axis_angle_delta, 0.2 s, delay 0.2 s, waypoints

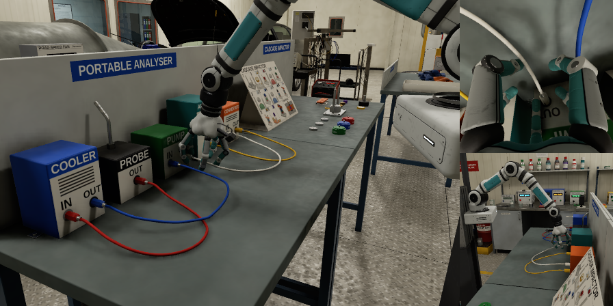R 662 -240 46, 22 -8 -97, 98 -1 22, 77, tips 0 -47 147, 44 -14 147, 27 37 147, -28 38 146, -44 -14 146. Base. Camera 404 774 419, 16 -93 -32, -99 -17 0

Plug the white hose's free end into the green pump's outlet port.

position: -1.0 -0.2 2.0; rotation: -0.09 0.18 0.98 0.1; gripper: 7.7; thumb: 0.0 0.1 0.0; index: -0.1 0.0 0.0; middle: 0.0 0.0 0.0; ring: 0.0 0.1 0.1; little: 0.0 0.0 0.0
base: 0.0 0.0 0.0
